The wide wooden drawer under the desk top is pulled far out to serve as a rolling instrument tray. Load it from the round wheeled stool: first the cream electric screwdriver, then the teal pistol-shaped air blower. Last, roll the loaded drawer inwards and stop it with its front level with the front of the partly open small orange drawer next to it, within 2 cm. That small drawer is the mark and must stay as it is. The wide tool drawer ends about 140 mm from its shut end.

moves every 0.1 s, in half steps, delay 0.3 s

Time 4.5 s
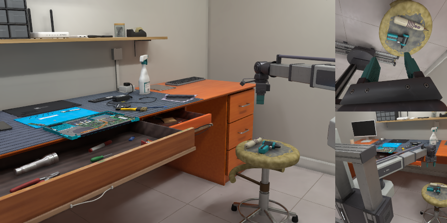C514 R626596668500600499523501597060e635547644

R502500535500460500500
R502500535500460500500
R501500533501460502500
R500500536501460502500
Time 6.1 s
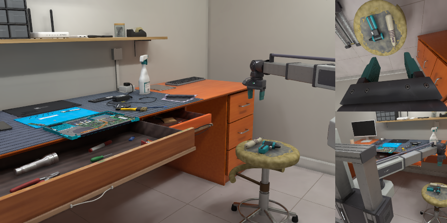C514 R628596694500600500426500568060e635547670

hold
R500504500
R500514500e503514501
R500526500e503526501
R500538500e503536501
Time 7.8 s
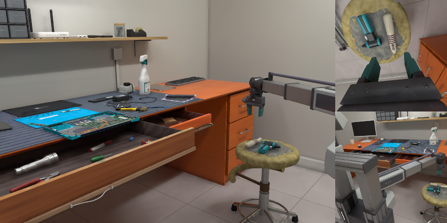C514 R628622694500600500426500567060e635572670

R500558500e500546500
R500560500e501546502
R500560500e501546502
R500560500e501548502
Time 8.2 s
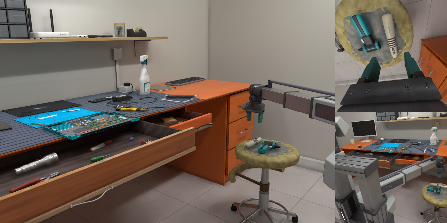C514 R628632694500600500426500567060e635582670

R500560500e500546500
R500556500e500546500
R500550500e500546500
R500538500e500538500
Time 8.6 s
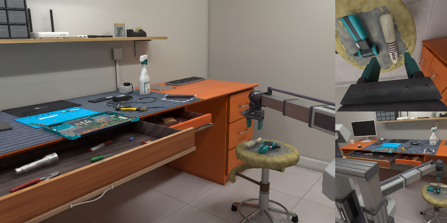C514 R628642694500600500426500567060e635592670

R500522500e500522500
hold
hold
hold
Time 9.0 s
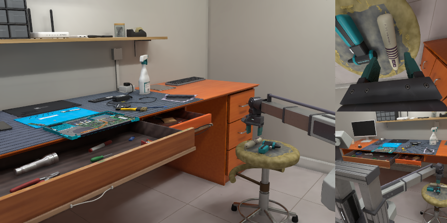C514 R628651694500600500426500567060e635602670

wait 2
R500506500e501506502
R500520500e500520500
R500538500e501536502
R500552500e500546500
R500558500e500548500
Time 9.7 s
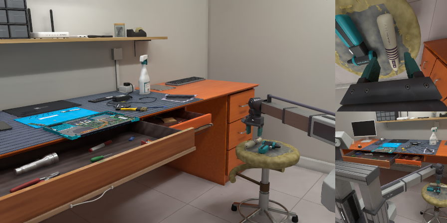C514 R628651694500600500426500567060e635602670

R500554500e500548500
R500544500e500544500
R500528500e500528500
hold
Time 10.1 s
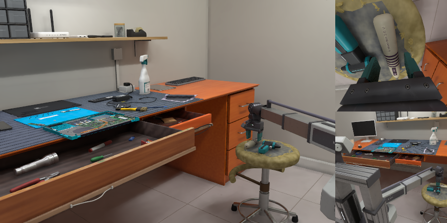C514 R628660694500600500426500567060e635611670

hold
R500498500500500500460
R500500500500500500460
R500500500500500500460
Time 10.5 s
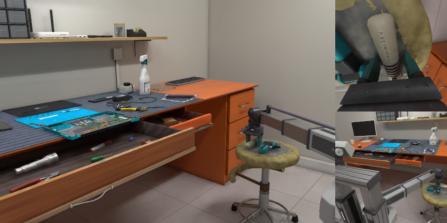C514 R628666694500600500426500567060e635617670

hold
R500500500500500500460
R500500500500500500460
R500500500500500500464
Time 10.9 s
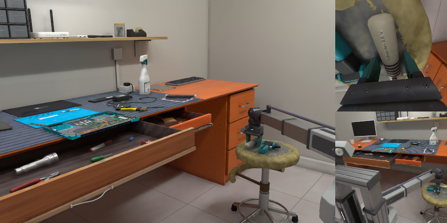C514 R628666694500600500426500567054e635617670

hold
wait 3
R500494500
R500486500e501486502
R500476500e500476500
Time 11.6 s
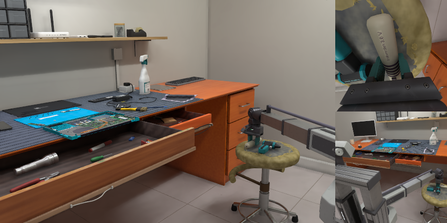C514 R628666694500600500426500567034e635617670

R500466500e500468500
R500456500e500458500
R500448500e500452500
R500442500e500452500
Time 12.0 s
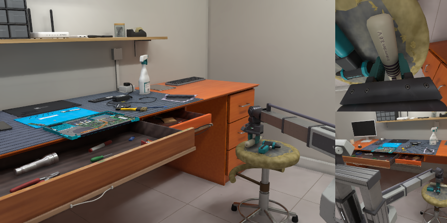C514 R628662694500600500426500567034e635614670

R500438500e500454500
R500438500e500452500
R500438500e500454500
R500438500e500454500
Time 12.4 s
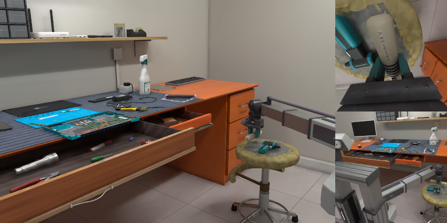C514 R628653694500600500426500567034e635605670

R500438500e500454500
R500438500e500454500
R500438500e500454500
R500438500e502454499
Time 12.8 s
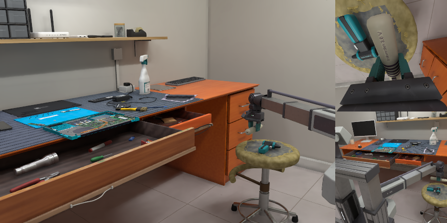C514 R628642694500600500426500567034e635595670

R500438500e502454499
R500438500e502454499
R500438500e502452499
R500440500e502454499
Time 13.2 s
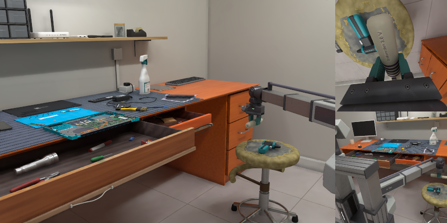C514 R628631694500600500426500567034e635583670

R500436500e502454499
R500438500e502452499
R500436500e502454499
R500436500e502454499
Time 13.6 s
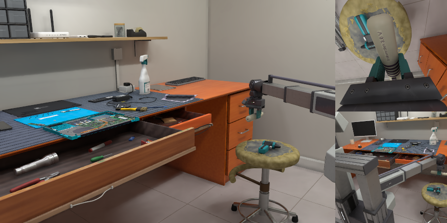C514 R628623694500600500426500567034e635575670

R499438498e502454499
R499438498e502454499
R500438500e502452499
R500438500e503454501
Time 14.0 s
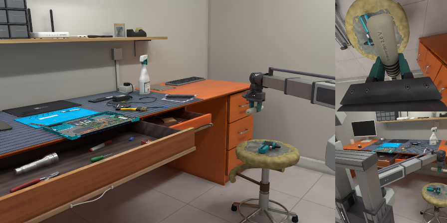C514 R628611694500600500426500567034e635563670

R500442500e502452499
R500448500e502452499
R500458500e502460499
R500472500e502474499
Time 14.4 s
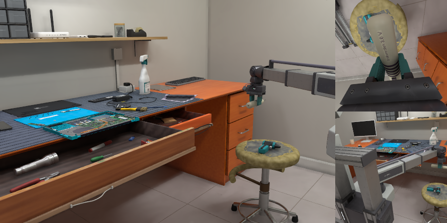C514 R628603694500600500426500567034e635555670

R500488500
hold
hold
hold
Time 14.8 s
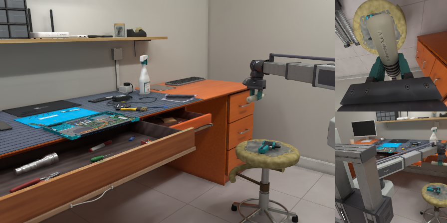C514 R628595694500600500426500567034e635547670

B500505500
B500513500
B500523500
B500532500
B500540500
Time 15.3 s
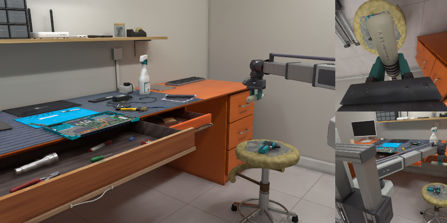C514 R626595692500600500426500567034e634546668

B500547500
B500554500
B500560500
B500563500
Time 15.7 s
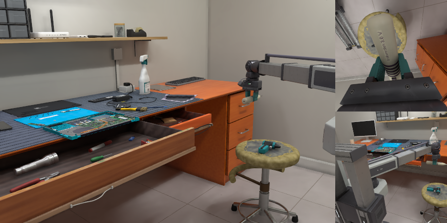C514 R617595682500600500426500567034e626546660

B500567500
B500568500
B500570500
B500568500
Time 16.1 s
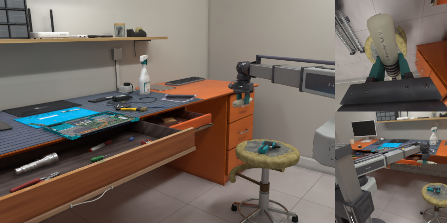C514 R599595662500600500426500567034e609546641

B500566500
B501563500
B501558500
B499553500
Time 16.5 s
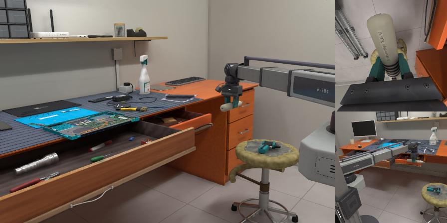C514 R579595639500600500426500567034e589546618

B499547500
B501539500
B501530500
B500521500
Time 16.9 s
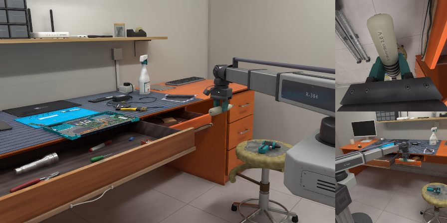C514 R562595619500600500426500567034e569546595

B500512500
R500500500
hold
hold
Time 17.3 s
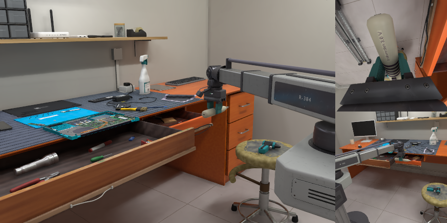C514 R555595612500600500426500567034e563546589

hold
hold
R476498483500506500500
R448498463500512500500
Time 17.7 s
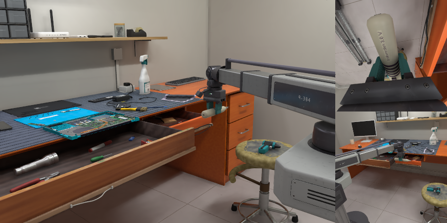C514 R555595612500600500426500567034e562546588

R423498444500516500500
R410500436500518500500
R402500431500520500500
R402500431500520500500
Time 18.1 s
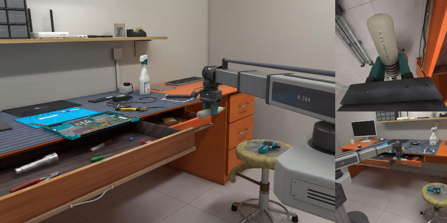C514 R548595607501600500430500571034e558546585

R402500431500522500500
R402500431500522500500
R401500430498520501500
R403500429498520501500
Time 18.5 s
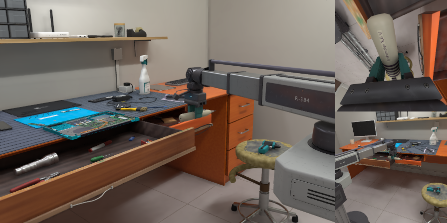C514 R528595593501600500440500580034e541546573

R404500430501520502500
R402500431501520502500
R402500431498520501500
R403500433498520501500
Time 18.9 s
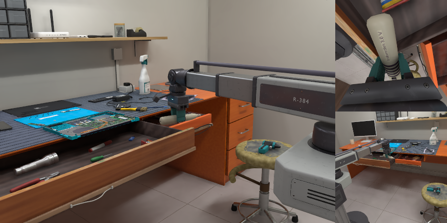C514 R508595579501600500453501588034e524546560

R402500431500522500500
R401500430500522500500
R402500431500520500500
R403500433498520501500
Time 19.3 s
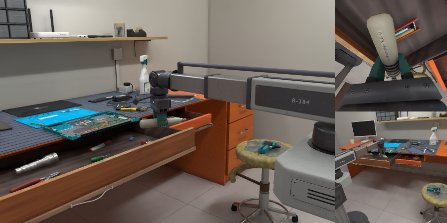C514 R488595566501600500467500594034e507546549

R403500433498520501500
R405500432501520502500
R404500430501520502500
R402500431500520500500
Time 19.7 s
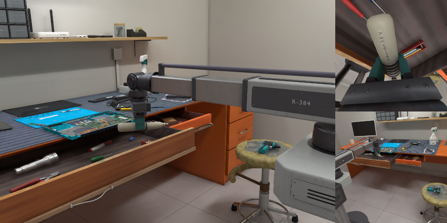C514 R467595552501600500482500598034e488546537

R402500431498520501500
R403500433498520501500
R403500433500522500500
R403500433500520500500
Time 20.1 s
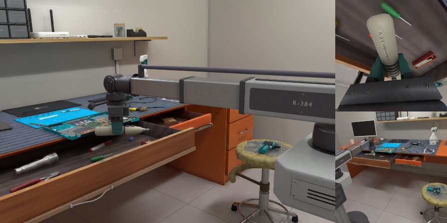C514 R447595538501600500497500600034e470546525

R413500436500518500500
R427500446498516501500
R443500459499512503500
R459500472501508502500
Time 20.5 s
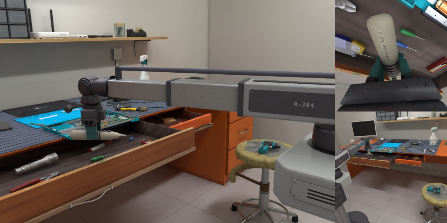C514 R427595524501600500512500599034e451546514

R478500486500504500500
hold
hold
hold
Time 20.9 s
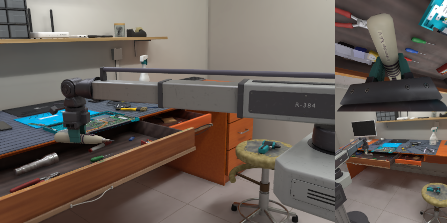C514 R416595516500600500520500598034e439546506

hold
R500504500
R502514499e502516499
R502530499e502530499
R500544500e500542500
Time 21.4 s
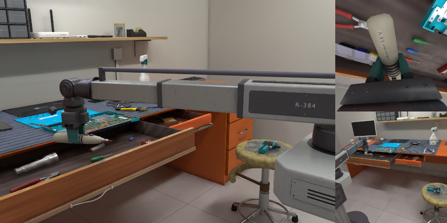C514 R416595516500600500520500598034e439546506

R500556500e500548500
R500560500e500548500
R500558500e500546500
R500558500e500546500
